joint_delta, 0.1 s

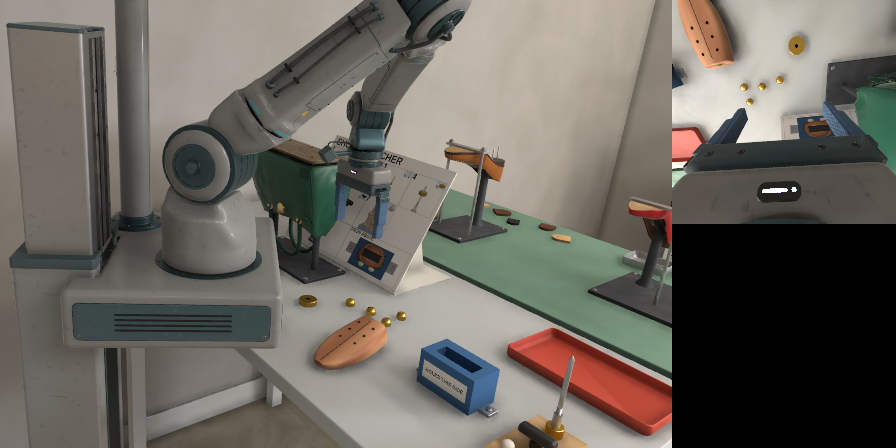R joints 22 47 76 134 -63 53 67, 340 218 178, 1 0 -100, -49 87 0, 110. Torso joints 554. Base. Camera 104 -886 555, 16 93 -32, 99 -14 9

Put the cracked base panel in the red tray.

R518421559458634528659501 B500500500
